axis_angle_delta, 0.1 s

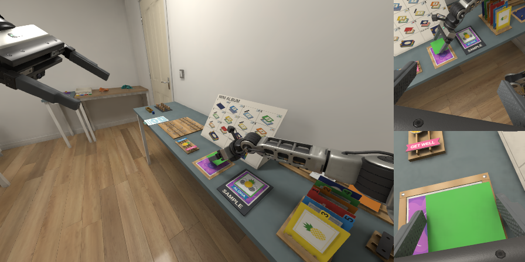R 632 -180 845, 62 34 -71, 49 -87 0, 95. L 440 178 1204, 13 -78 -61, -95 8 -31, 110. Base. Camera 131 -11 1247, 88 -10 -46, -12 -99 0

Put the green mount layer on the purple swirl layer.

right position: 0.0 0.2 -0.2; gripper: 9.2
left position: 0.0 0.0 0.0
base: 0.0 0.0 0.0
